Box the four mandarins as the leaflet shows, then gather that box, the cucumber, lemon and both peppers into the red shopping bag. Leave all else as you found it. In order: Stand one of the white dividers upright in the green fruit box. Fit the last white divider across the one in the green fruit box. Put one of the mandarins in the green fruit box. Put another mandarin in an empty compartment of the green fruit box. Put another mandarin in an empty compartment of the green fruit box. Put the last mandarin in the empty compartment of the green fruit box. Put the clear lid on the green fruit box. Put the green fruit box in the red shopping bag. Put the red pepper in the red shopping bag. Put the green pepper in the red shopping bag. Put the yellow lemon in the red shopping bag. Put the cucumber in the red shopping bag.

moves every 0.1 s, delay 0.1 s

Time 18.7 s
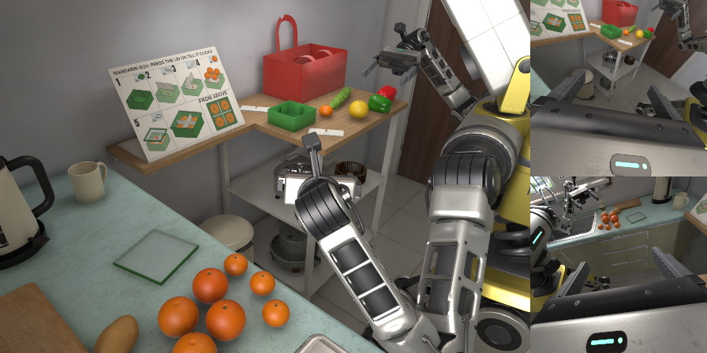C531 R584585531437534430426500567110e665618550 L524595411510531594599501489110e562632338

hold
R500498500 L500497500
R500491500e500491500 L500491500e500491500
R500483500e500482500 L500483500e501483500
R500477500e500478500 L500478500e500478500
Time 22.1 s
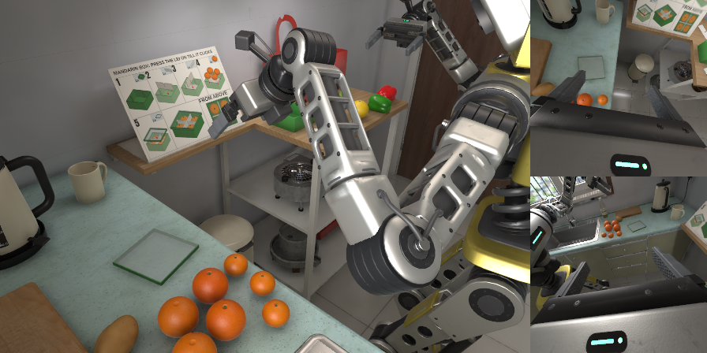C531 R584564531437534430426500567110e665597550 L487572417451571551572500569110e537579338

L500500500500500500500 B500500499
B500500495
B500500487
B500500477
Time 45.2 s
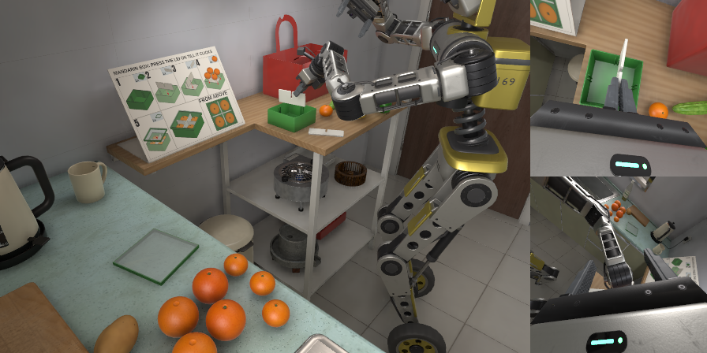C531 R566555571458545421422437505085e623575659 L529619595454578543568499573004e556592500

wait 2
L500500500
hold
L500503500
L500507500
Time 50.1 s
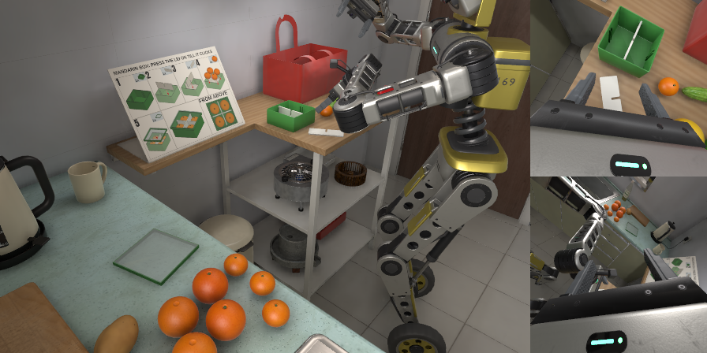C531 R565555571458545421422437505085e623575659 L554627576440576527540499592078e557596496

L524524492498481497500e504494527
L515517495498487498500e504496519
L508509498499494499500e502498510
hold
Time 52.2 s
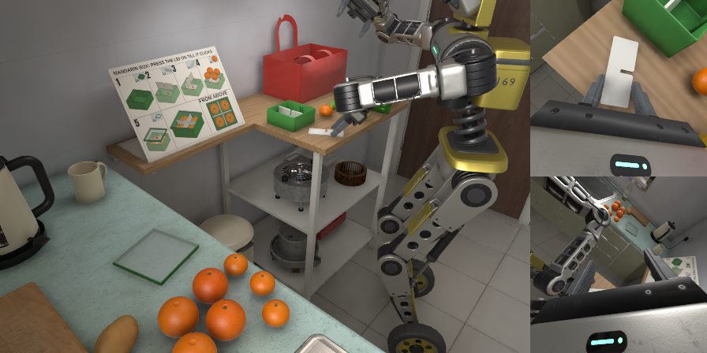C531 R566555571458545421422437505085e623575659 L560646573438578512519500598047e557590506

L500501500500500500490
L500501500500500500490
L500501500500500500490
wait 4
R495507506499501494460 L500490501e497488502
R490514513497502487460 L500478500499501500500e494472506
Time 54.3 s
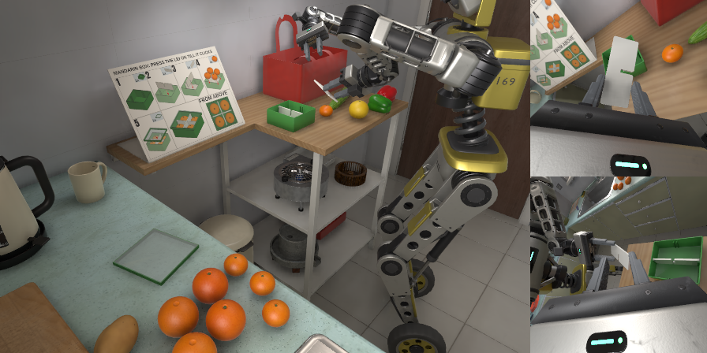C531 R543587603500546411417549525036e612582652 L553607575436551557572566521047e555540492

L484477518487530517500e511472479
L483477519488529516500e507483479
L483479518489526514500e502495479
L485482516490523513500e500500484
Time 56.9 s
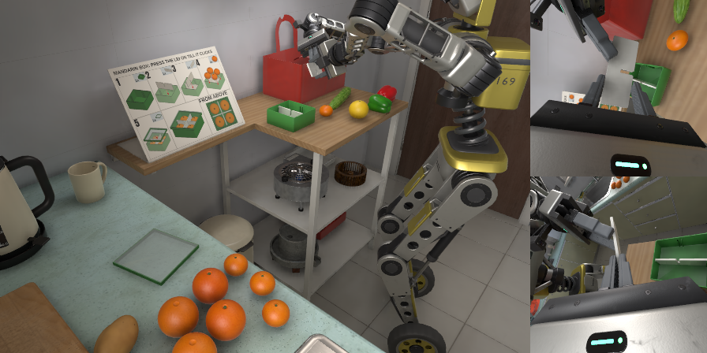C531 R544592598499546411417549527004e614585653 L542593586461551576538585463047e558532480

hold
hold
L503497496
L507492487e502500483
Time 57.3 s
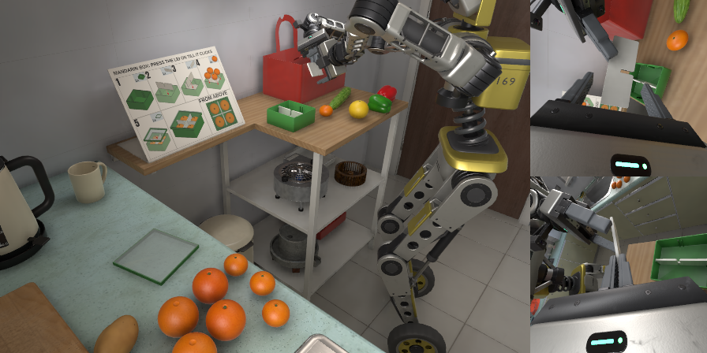C531 R544592598500546411417549526004e614585653 L542593586461551576538585463085e559532480

R498501503502501501500 L506490473502497499495e501506467
R495503508505503503500 L500493457505492497500e503511454
R490511508509506505500 L491501448507488495500
R484523504515509508500 L483510445509484493500e504540442
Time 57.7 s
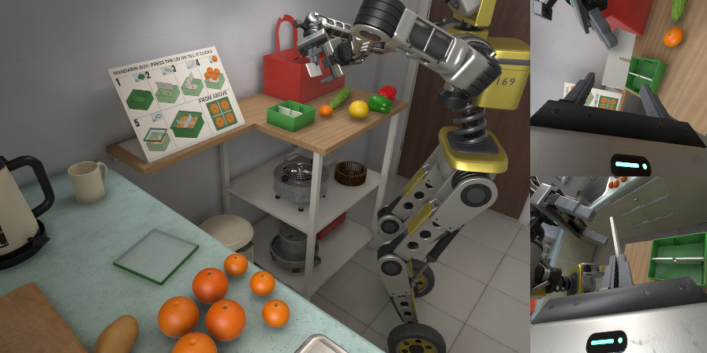C531 R542594600495551414417545531004e615584653 L543590572456549576544585471080e560537461

R478532501520512510500 L477516444511481492500
R475537502523515512500 L476518443511480492500e517550445
R477535503521514512500 L478517446511481493500e524542451
R482529502517511510500e503499502 L479516450510483494500
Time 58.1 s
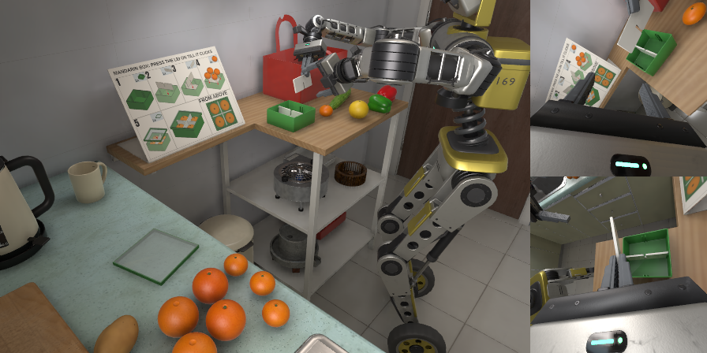C531 R533608601471571436420519557004e617584655 L534597547441543568558581499080e567557437

R486524502513509508500 L481514455509485494500e528529467
R492517501508505505500e503500501 L484512460507487494500e528534472
R497512500504502502500e500503499 L486511464506488495500e528533477
R498509501 L486510466506488496500e526528483
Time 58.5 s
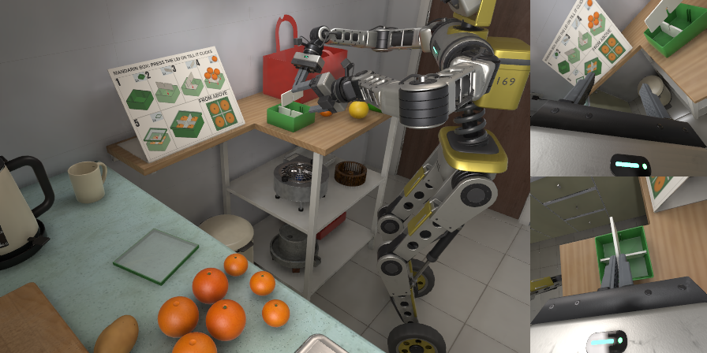C531 R528617601458577452426501567004e617584655 L526603528431541560563574522080e579571424

R499507500501501500500 L487511467506489496500e526523485
L487511468506489496500e524518487
L488510468506489496500e522513490
L488509469506489496500e521512491
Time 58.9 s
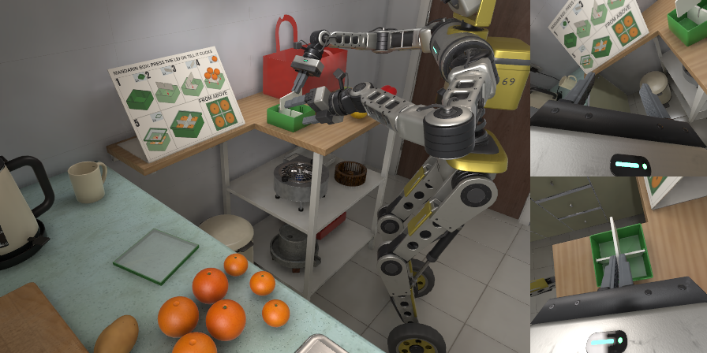C531 R527620602457578454426500568004e617585654 L520607513424540551562568539080e590579418

L487510468506489496500e520510492
L487511467506489496500e519508493
L488510467507489496500e517504494
L487511463507488495500e516502495
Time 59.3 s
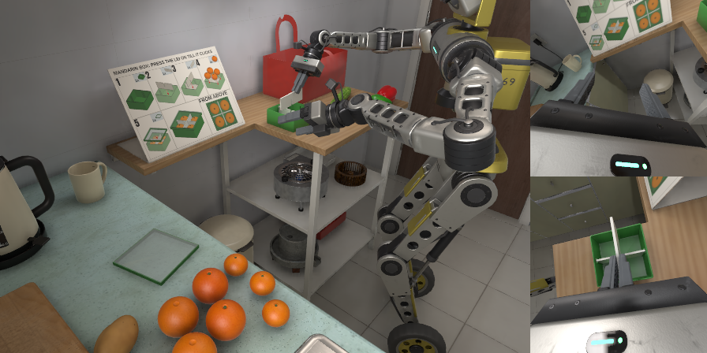C531 R527620602457578454426500568004e617585654 L514611499419541542559559555080e598582415

L483514456508485494500e516500494
R500500500 L481517449510483494500e516503496
L479518444511481493500e517514498
L479519442511480492500e518527502
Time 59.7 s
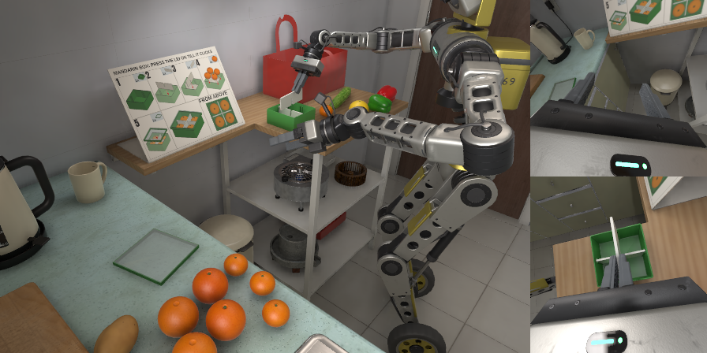C531 R528620602457578454426500568004e617585654 L507618479415544529548545575080e605584413

L479519441510480492500e513530506
L480519441510481492500
L480519441511481493500
L480519442511480493500
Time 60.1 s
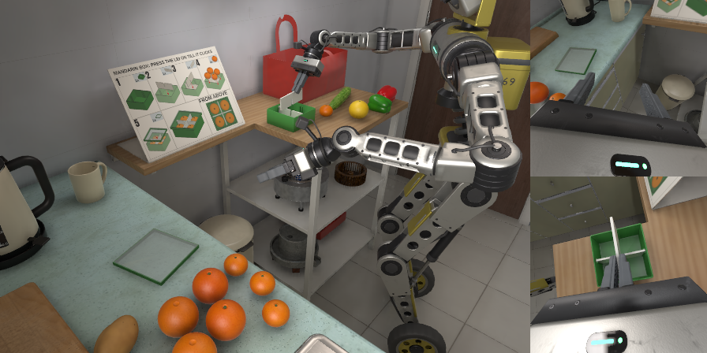C531 R528620602457578454426500568004e617585654 L497626453415551511528526592080e608592415

L481519442511480492500
L481518443510481492500
L483517448509482493500
L485516455508484494500
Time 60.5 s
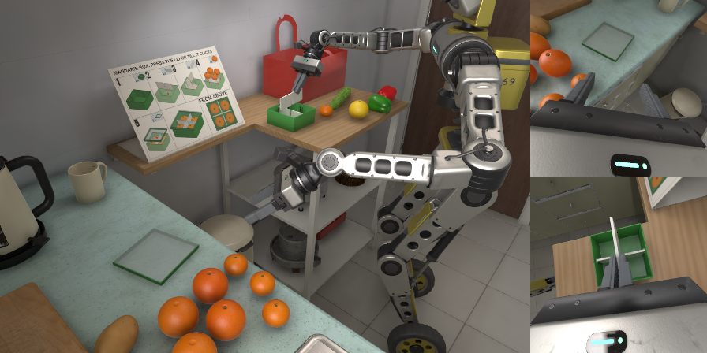C531 R528620602457578454426500568004e617585654 L489634428420560496501509600080e602595418

L489512467506488496500
L493507479504493497500
L497503490502497498500
L499501497
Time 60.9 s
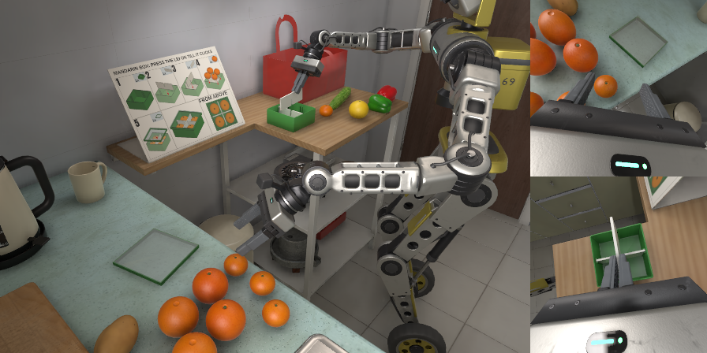C531 R528620602457578454426500568004e617585654 L484639415425566490486500599080e597597421

hold
hold
R500504500 L501508496
R500508499 L502517491
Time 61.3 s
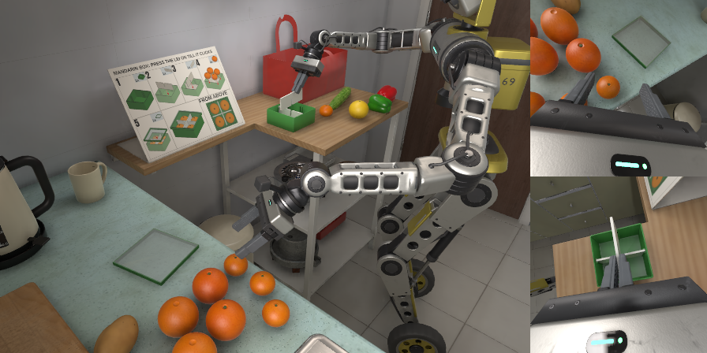C531 R528620602457578454426500568004e617585654 L484640414426566490486500599080e597598421

R500509499 L500523491
R500507500 L497522492
R498504499499500501500 L494518495
R497502497498500502500 L493513497500499501466
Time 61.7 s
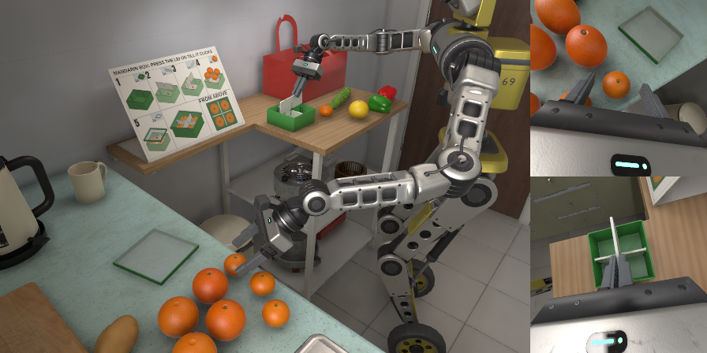C531 R527623601457577453426500568004e617587654 L483650410426566490486500599080e595602424

R499504498496500503500 L496508500
R501507501495500505500 L498502500499500500500
R502507502496500504500 L500501500
R501505501
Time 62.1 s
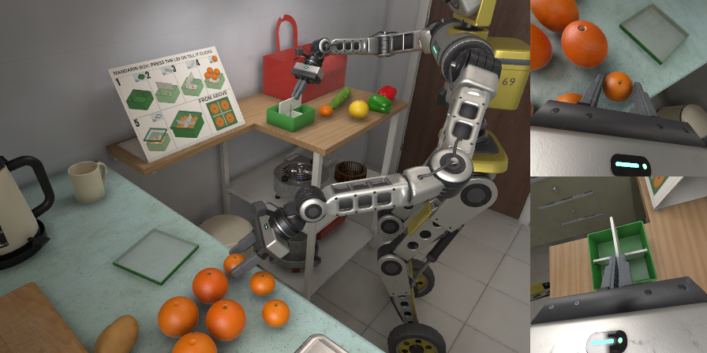C531 R527626601453572449426500568004e621589655 L482651410425566489486500599050e593603426

R501503499
R502504498 L500501500500500500495
R503504498
R504504497
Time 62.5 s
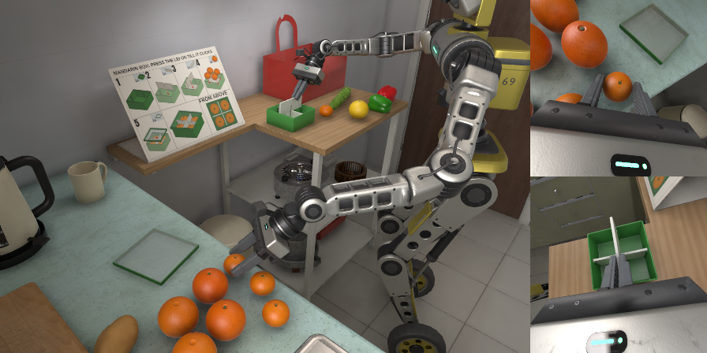C531 R528626601452572449426499568004e621590655 L482651410425565489486500599050e594603426

hold
R500501499
R499503501
R498505502
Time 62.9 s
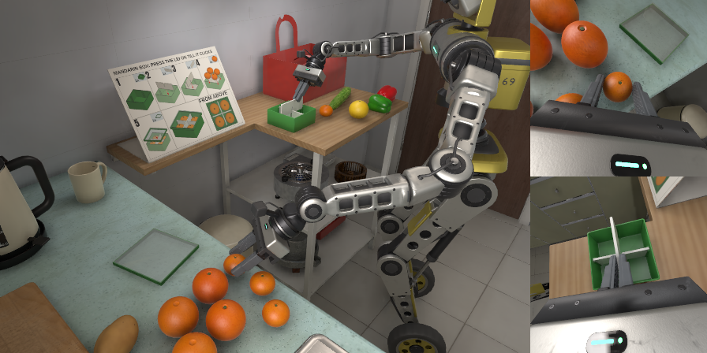C531 R528627600453572449426500568004e621590655 L482651410425565489486500599050e594603426

R498509501
R499513500
R500516500
R500516500
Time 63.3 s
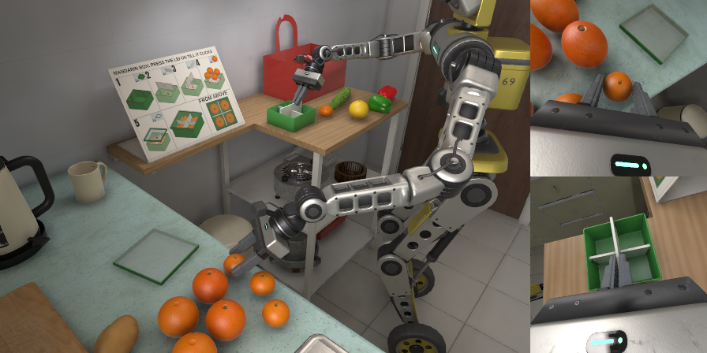C531 R528633601453572449426500568004e621592654 L482651410425565489486500599050e594603426

R500515500
R500513500
R500507500
hold
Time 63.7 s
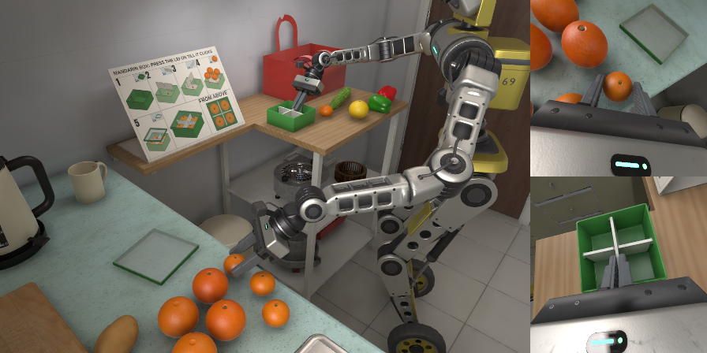C531 R528637601453572449426500568004e621594653 L482651410425565489486500599050e594603426

hold
R501502499 L500489501
R501500499500500499518 L500477504500501499500
L502466517500504500500
R500498499 L506465533500508500500
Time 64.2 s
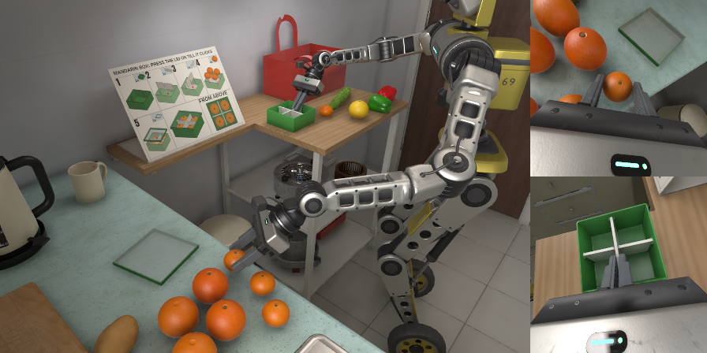C531 R528637600453572449426500568022e621594654 L482645412426566490487501599050e595599423

R500489500 L509474548500513499500
R502479502500500500540 L510484558500515499500
R507469505500500500540 L512489563500516500500
R513464508501501500529 L512489564500517500500
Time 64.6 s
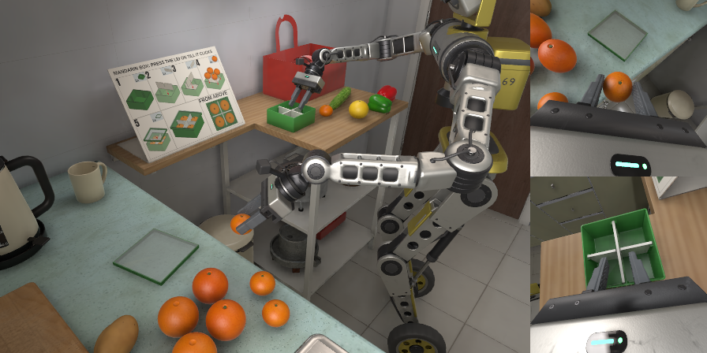C531 R529630601453572449426500568062e623590655 L486635434425567504506501600050e599595419

R526471513501504499500 L512488563500517499500
R540484517502506497500 L512488563500516499500
R546499519502507497500 L513489564500516499500
R546511519502507498500 L513489563500516499500
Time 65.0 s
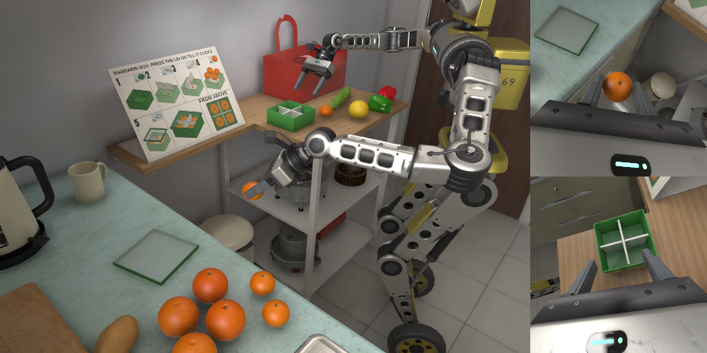C531 R542620607451574454431500573080e637583662 L492630462429567521530502595050e596597421

R541518517502506497500 L513489563500516500500
R535517515502505497500 L513489563500516500500
R526513511501503498500 L513490562499516499500
R517509507500502499500 L513490562499517499500
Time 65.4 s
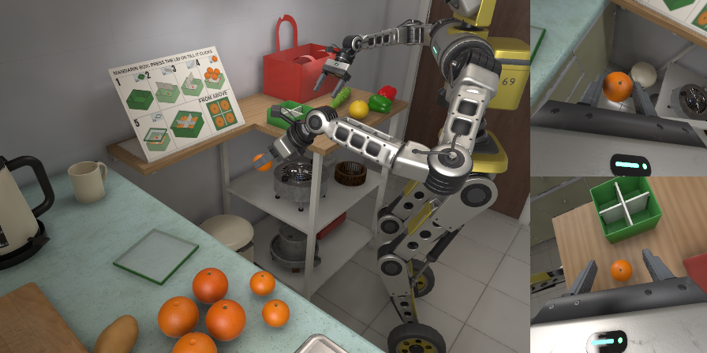C531 R559627614450577461438500579080e653577665 L498625489437568537552502585050e589602428

R508505504 L513491562500517499500
L514492562500516499500
L514493562500516499500
L514493562500516499500
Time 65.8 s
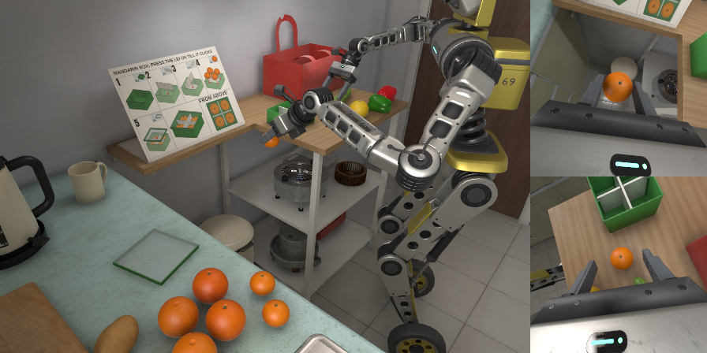C531 R562628616450578461439500579080e656576665 L504622517449570551572502570050e578607441

L514494562500516500500
L515496562500516500500
L515497562500516499500
L514498562500516499500
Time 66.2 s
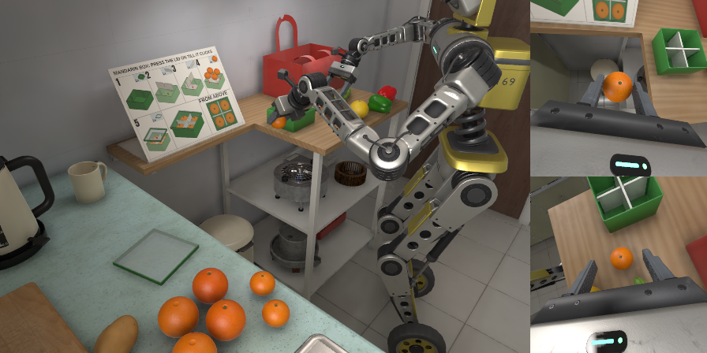C531 R562628616450578461439500579080e655576665 L511620544464570561587501550050e568609458

L515500561499516499500
L515502561499516500500
L515504561500516500500
L515505559500515499500
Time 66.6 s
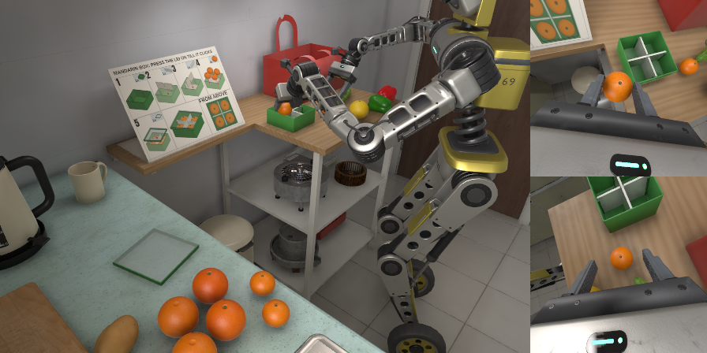C531 R562628616450578461439500579080e655576665 L518620572481572567596501527050e561606479

L513506555500514499500
L512506549500513500500
L509505536500510500500
L506503523500506500500
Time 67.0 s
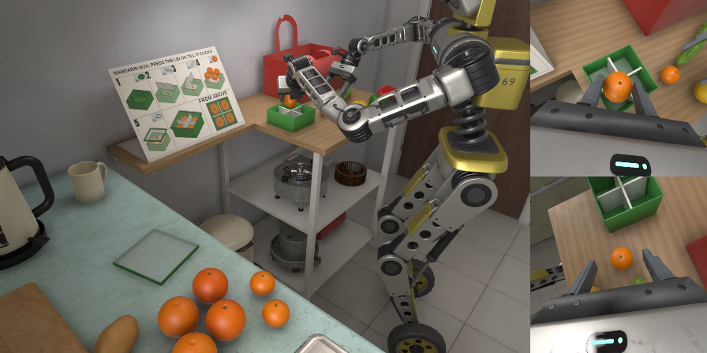C531 R562628616450578461439500579080e655576665 L524623595496572569600500506050e560602498

L502501511
hold
L499500499501500500500
L500500499
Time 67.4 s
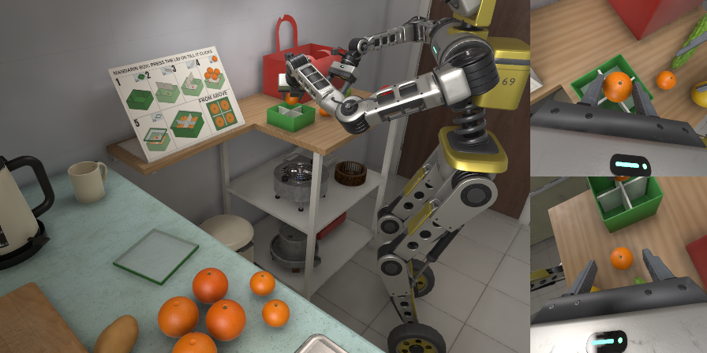C531 R562628616450578461439500579080e655576665 L525623599498572569600500502050e560601500

hold
L500500501
L499502508
L498504517500499500500
